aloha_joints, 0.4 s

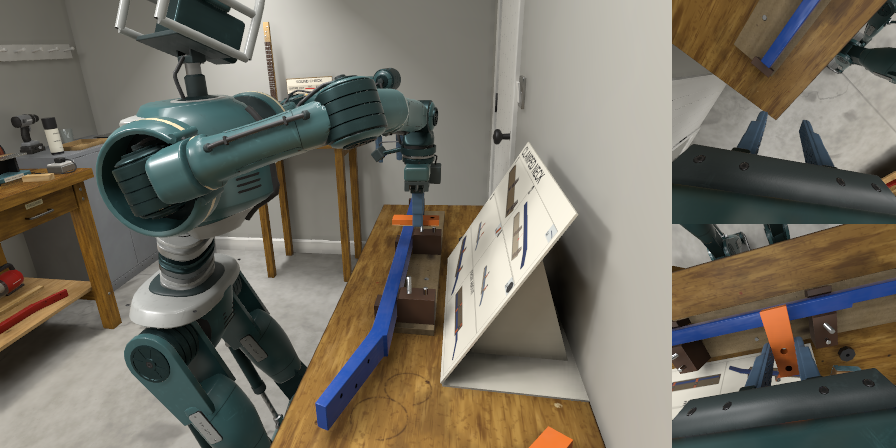R joints 106 -2 -104 78 -70 80 80, 435 85 1000, -1 0 -100, 6 100 0, 29. L joints 80 90 -64 109 -85 104 133, 353 458 1048, 1 -1 -100, -92 -39 0, 46. Torso joints 400. Base. Camera 445 -836 1338, -19 92 -35, 98 17 -7
[1.388, 1.565, -1.125, 1.900, -1.479, 1.810, 2.321, 0.41, 1.855, -0.038, -1.821, 1.361, -1.226, 1.389, 1.391, 0.26, 0.400, 0.000, 0.000, 0.000]

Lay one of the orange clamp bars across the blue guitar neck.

[1.388, 1.566, -1.125, 1.899, -1.478, 1.809, 2.320, 0.41, 1.832, -0.122, -1.823, 1.264, -1.235, 1.384, 1.392, 0.01, 0.400, 0.000, 0.000, 0.000]
